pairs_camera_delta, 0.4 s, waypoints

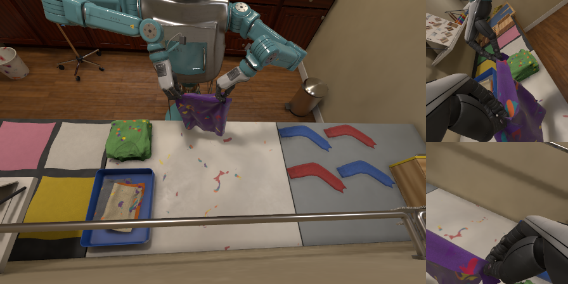R -134 -179 731, 26 40 88, -5 91 -40, 0, tips 16 38 125, 21 51 125, 5 47 125. L 43 -179 747, -9 45 89, 92 -30 25, 0, tips 15 -46 122, 22 -53 125, 4 -52 124. Base. Camera 905, 9 -45 -89

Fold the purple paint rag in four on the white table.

R: position x=-1 y=+1 z=+0 rotation rx=+0.0 ry=-0.1 rz=+0.0 grip=+1 thumb thumb_x=+3 thumb_y=+36 thumb_z=-19 index index_x=-2 index_y=-23 index_z=-12 middle middle_x=+0 middle_y=-11 middle_z=-7 | L: position x=+1 y=+1 z=+0 rotation rx=+0.0 ry=+0.0 rz=-0.3 thumb thumb_x=+4 thumb_y=-24 thumb_z=-13 index index_x=-3 index_y=+20 index_z=-10 middle middle_x=+0 middle_y=+9 middle_z=-5 | base forward=+0 left=+0 turn_left=+0.0
